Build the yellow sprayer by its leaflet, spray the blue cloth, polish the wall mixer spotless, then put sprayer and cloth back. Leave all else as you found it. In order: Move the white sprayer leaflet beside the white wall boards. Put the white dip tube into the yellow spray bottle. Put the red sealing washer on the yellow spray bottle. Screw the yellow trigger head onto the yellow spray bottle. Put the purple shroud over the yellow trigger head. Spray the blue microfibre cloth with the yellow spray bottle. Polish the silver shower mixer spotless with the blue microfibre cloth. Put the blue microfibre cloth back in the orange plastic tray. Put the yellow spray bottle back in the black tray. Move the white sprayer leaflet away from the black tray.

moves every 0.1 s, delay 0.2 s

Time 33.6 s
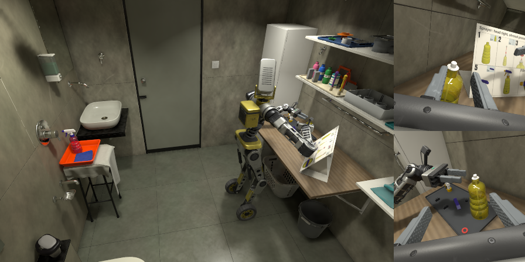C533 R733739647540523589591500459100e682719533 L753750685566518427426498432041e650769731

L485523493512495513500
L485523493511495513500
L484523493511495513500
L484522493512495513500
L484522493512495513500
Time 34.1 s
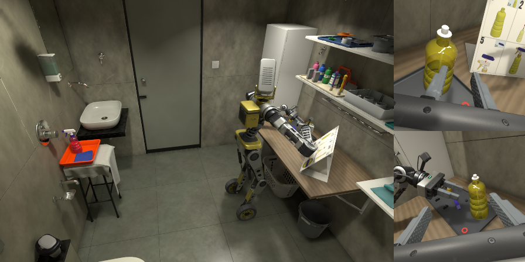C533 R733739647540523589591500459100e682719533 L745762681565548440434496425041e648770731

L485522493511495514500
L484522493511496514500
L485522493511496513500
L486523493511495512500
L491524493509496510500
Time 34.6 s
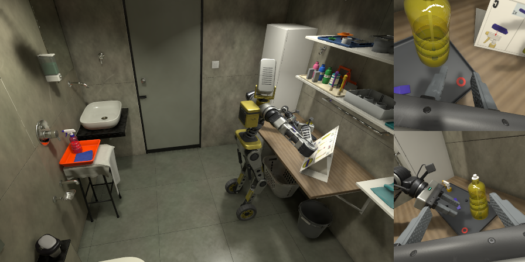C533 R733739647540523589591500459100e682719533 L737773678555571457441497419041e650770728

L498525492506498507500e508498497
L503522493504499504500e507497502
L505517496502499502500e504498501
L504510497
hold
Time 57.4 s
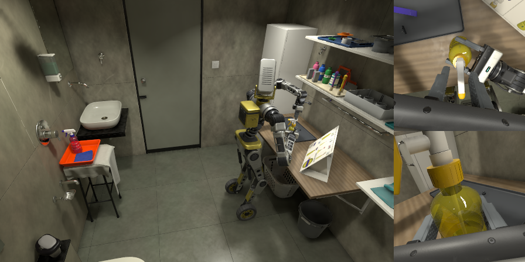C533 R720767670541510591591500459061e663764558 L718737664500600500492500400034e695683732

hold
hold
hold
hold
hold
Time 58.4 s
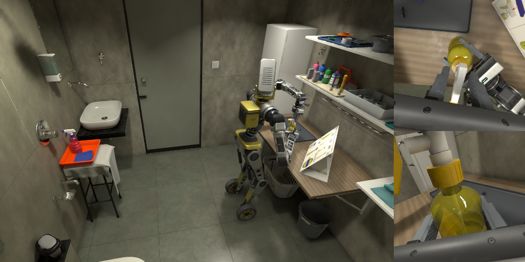C533 R720767670541510591591500459061e663764558 L717741664500600500501500400034e695685732

L500501501500553500500
L500500500500553500500
L501500501500553500500
L501500501500553500500
L501500501500553500500
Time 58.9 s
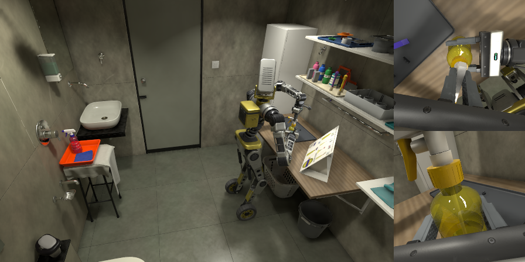C533 R721767670541510591591500458061e663764558 L717741664500600500419500442011e696689733

L501500500501553500500
L501500500501553500500
L501500500500553500500e500501501
L501500501500553499500
L500500501500553499500
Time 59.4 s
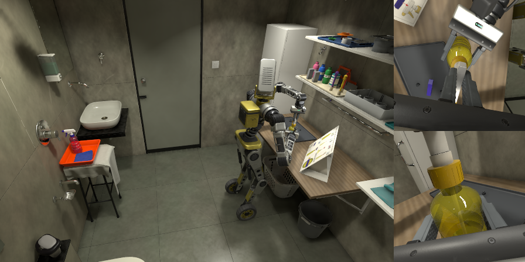C533 R721767670541510590591501458061e663764558 L717741664500600500406500535011e697692733

L501500500501553499500
L501500500501554499500
L501500500501550500500
L501500501500531500500
L501500501500512499500
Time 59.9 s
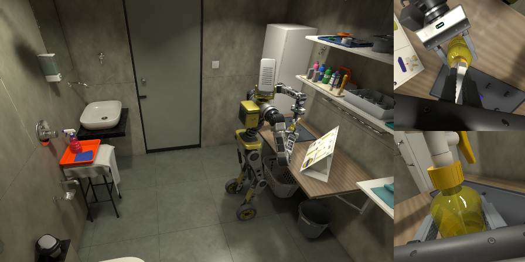C533 R721767670541510591591500458061e663764558 L717742664499600500477500597011e697694733

hold
hold
L501500500501499500523
hold
hold
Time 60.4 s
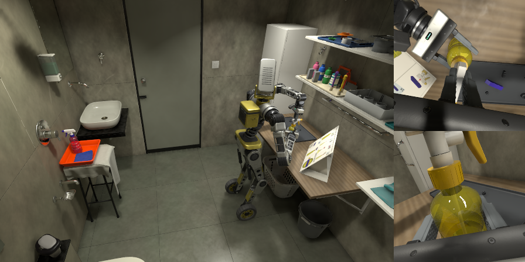C533 R721767671541510590591500458061e663764558 L717742664499600499496501600011e697695733

L500500500500500499500
L500498500500499499500
L500488500500492500500
L500480500500482500500
L500484500500467500500
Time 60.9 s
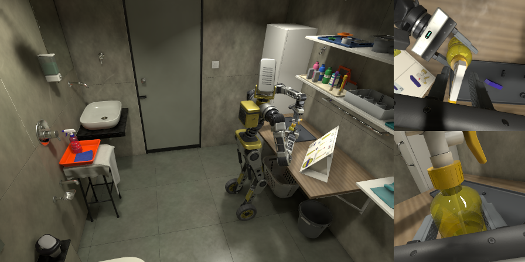C533 R720767670541510591591500458061e663764558 L718741664500600500495500600034e697694732

L500494500500453500500
L500500500500446500500
L500501500500445500500
L500500500500445500500
L500500500499445500500e497490502
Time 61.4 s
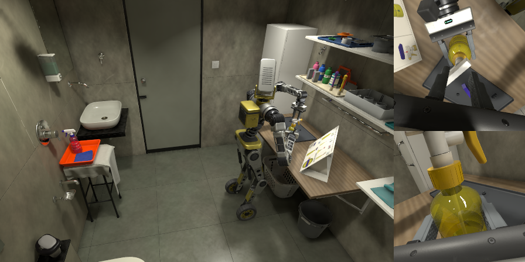C533 R720767670541510591591500458061e663764558 L718735664500600500427500569034e696689732

L500500500499445500500
L500500501500444500500
L500500500500444500500
L500500500500445500500
L500500500500445500500
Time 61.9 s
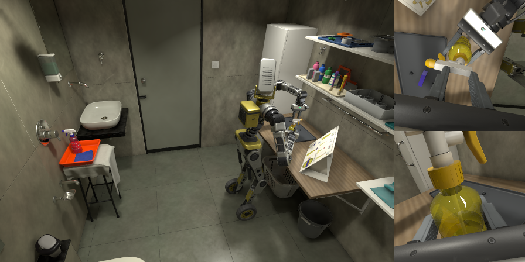C533 R720767670541510591591500458061e663764558 L718735664500600500404500474034e695685732

L500500500500445500500
L500500500500445500500
L500502500500447500500
L500511500500459500500
L500520500500475500500
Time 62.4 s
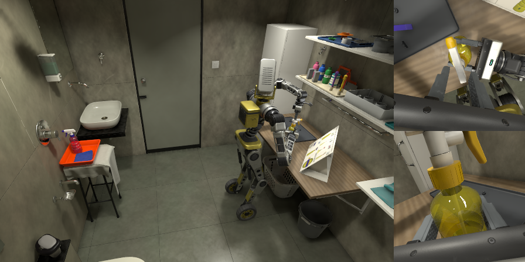C533 R720767670541510591591500458061e663764558 L718735664500600500472500404034e694681732

L500516500500488500500
hold
hold
L500500500
L500500500500504500466
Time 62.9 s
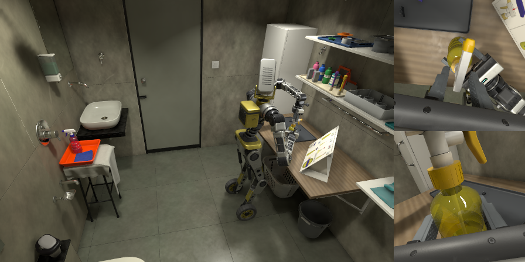C533 R720767670541510591591500458061e663764558 L718741664500600500505500400034e695682732

L500500500500522500500e500500500
L500501500500541500500
L500501501500551500500
L501501501500553500500
L501501501501553500500
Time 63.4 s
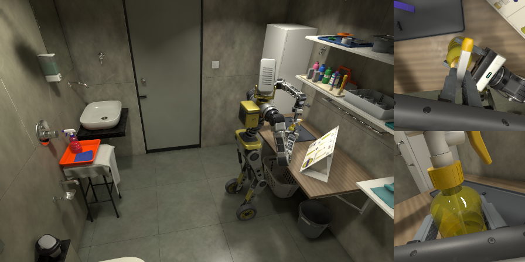C533 R720767670541510591591500458061e662764558 L717741664500600500465500406011e695684732

L501501501501553500500
L500501501501553500500
L501501502501553500500
L501501501501553500500
L501501502501553500500
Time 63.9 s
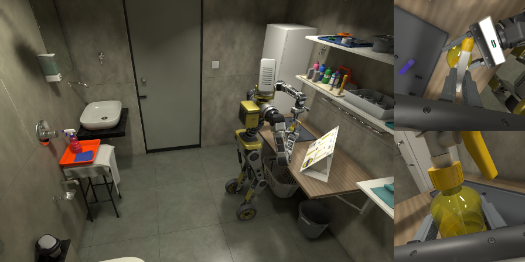C533 R720767671541510590591500458061e662764558 L717742663500600499403500477011e696688733

L501501501501553500500e501503499
L501501501501553499500
L501501501501553499500
L502501502501553499500
L502501501501553499500
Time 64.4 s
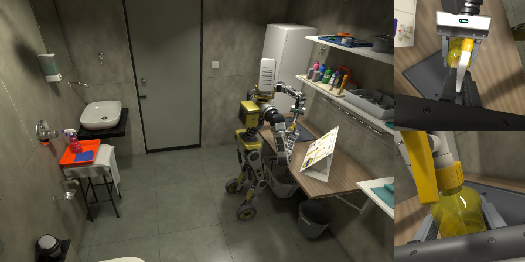C533 R721767670541510590591500458061e663764558 L717742663500600499427500568011e696691733

L502501501501550499500
L502501501501532499500
hold
hold
hold
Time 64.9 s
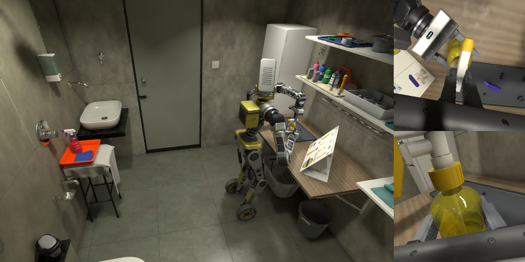C533 R721767670541510590591500458061e663764558 L717742664499600499494501600011e697693733

L500500500500500500500
hold
hold
hold
L501500500500500500523
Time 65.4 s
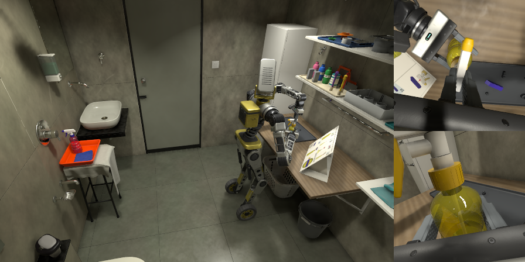C533 R721767671541510590591500458061e663764558 L717742664499600499496501600011e697693733

hold
hold
hold
L500496500500497500500
L501485500501489499500
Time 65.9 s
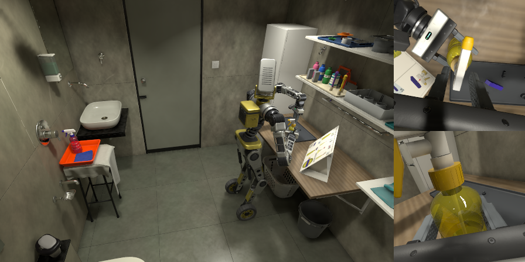C533 R720767670541510591591500458061e663764558 L717742664499600499496501600034e697693733

L501479500501478499500
L500487500500462500500
L500496501499450500500
L501500501500445500500
L500500500500445500500
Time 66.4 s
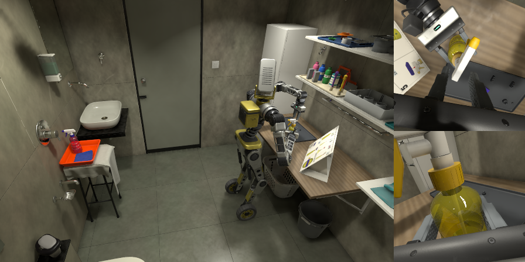C533 R720767670541510591591500459061e663764558 L717736664500600500455500589034e696689732

L500501500500445500500
L500501500500445500500e498491500
L500500500500445500500
L500499500500445500500
L500500500499444500500
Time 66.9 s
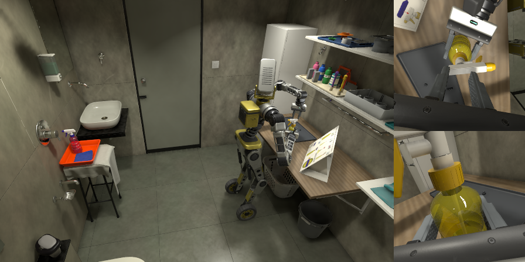C533 R720767670541510591591500459061e663764558 L718736664500600500400500508034e695685732

L500500500499444500500
L500500500500445500500
L501500500501445500500e497488498
L500500500500445500500
L500505500500450500500
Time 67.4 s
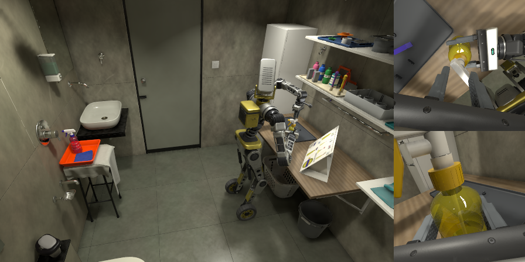C533 R720767670541510591591500459061e663764558 L717736664500600500433500426034e694682732

L500515501500464500500
L500520500500479500500
L500513500500491500500
hold
hold
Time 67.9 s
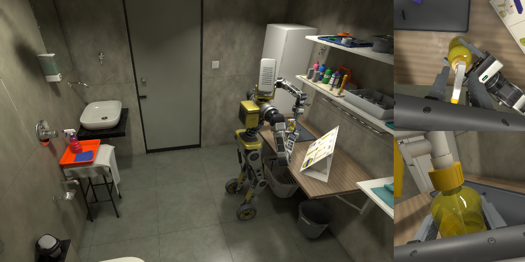C533 R720767670541510591591500459061e663764558 L717741664500600500504500400034e694680732

L500500500500521500466
L500501500500543500500
L500501501500552500500
L500501501500552500500
L501501501500552500500e501505501
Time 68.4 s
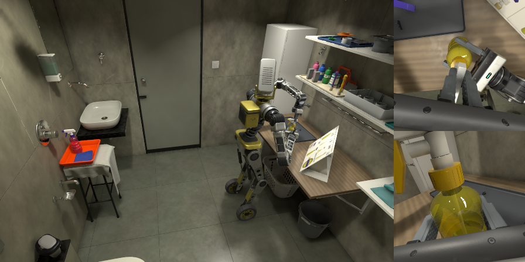C533 R720767670541510591591500459061e663764558 L717742664500600500465500406011e695683732

L501501501501552500500
L501501501501552500500
L501501502501552500500
L501501502501552500500
L501501502501552500500
